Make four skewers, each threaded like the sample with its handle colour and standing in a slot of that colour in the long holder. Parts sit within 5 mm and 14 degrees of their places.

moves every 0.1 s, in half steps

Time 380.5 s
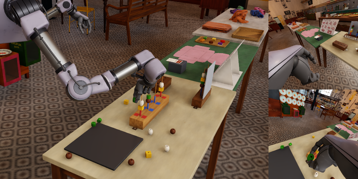C525 R513662566475597498499502600007t514531624i522562625m505545563r488543555l472540551e453628511 L428632734523593471430495429018t515476624i522431626m505456574r489460566l473462559e338623690

R550456584499522497500
R547462585499522497500
R545470586501522498500
R535482579500520500500
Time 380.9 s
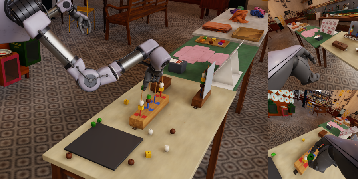C525 R523654584475597502515502599007t514531624i522562625m505545563r488543555l472540551e460627530 L428632734523593471430495429018t515476624i522431626m505456574r489460566l473462559e338623690

R523492567500516500500
R512500547501510498500
R507504527499506497500
R503502512
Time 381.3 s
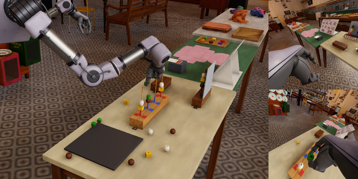C525 R525654593476597503522503598007t514531624i522562625m505545563r488543555l472540551e461626541 L428632734523593470430495429018t515476624i522431626m505456574r489460566l473462559e338623690

hold
R500500500
hold
R497502501
R487502499
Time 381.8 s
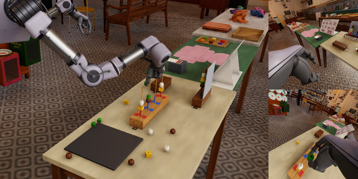C525 R525654593476597503522502598007t514531624i522562625m505545563r488543555l472540551e460626541 L428632734523593470430495429018t515476624i522431626m505456574r489460566l473462559e338623690

R477504498
R476504500501500498500
R484504502
R494512499500500500500
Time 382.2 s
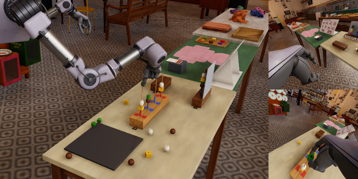C525 R521655593477597503522502598007t514531624i522562625m505545563r488543555l472540551e457629540 L428632734523593470430495429018t515476624i522431626m505456574r489460566l473462559e338623690

R498522499
R498536499
R498546499
R500564500
